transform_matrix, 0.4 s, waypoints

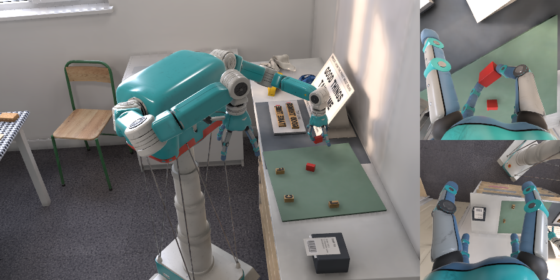R 447 -183 489, -1 0 -100, 0 100 0, 126, tips 0 -73 123, 72 0 123, 0 72 123, -72 0 123. L 385 521 73, 7 -4 -100, 52 85 1, 34, tips 0 23 123, 93 0 111, 0 -24 124, -91 0 113. Base. Camera 1110 -1042 1288, -55 60 -58, 77 63 -8
right matrix: -1.000 0.000 -0.006 0.447 0.000 1.000 0.002 -0.183 0.006 0.002 -1.000 0.489; gripper: 0.126; thumb: 0.000 -0.073 0.123; index: 0.072 0.000 0.123; middle: 0.000 0.072 0.123; ring: -0.072 0.000 0.123
left matrix: -0.851 0.520 0.073 0.385 0.518 0.854 -0.037 0.521 -0.081 0.006 -0.997 0.073; gripper: 0.034; thumb: 0.000 0.023 0.123; index: 0.093 0.000 0.111; middle: 0.000 -0.024 0.124; ring: -0.091 0.000 0.113
base: 0.000 0.000 0.000

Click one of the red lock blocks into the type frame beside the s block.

right matrix: -1.000 -0.001 -0.006 0.447 -0.001 1.000 0.002 -0.183 0.006 0.002 -1.000 0.488
left matrix: -0.782 0.614 0.107 0.265 0.618 0.786 0.006 0.606 -0.080 0.071 -0.994 0.090; gripper: 0.019; thumb: 0.000 0.019 0.122; index: 0.094 0.000 0.111; middle: 0.000 -0.019 0.122; ring: -0.093 0.000 0.111
